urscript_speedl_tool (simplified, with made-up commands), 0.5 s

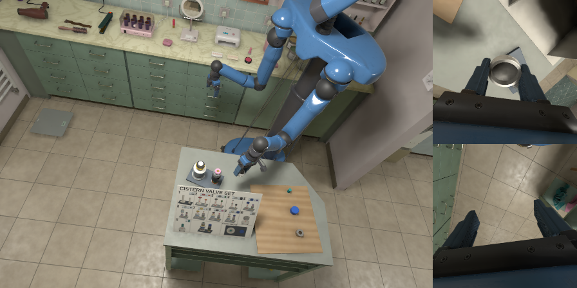R 172 1390 1373, 0 100 0, 50 0 -87, 94. L 312 1253 664, -24 95 -20, -83 -31 -46, 49. Base. Camera 2287, 12 83 55, 99 -15 0

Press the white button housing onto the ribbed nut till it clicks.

right: speedl(in_tool([0.000, 0.000, 0.000, 0.00, 0.00, 0.00]), a=5)
right: rq_move(0)
left: speedl(in_tool([-0.158, 0.171, -0.005, 0.12, -0.11, 0.01]), a=5)
left: rq_move(149)
set_base([0.000, 0.000, 0.000])
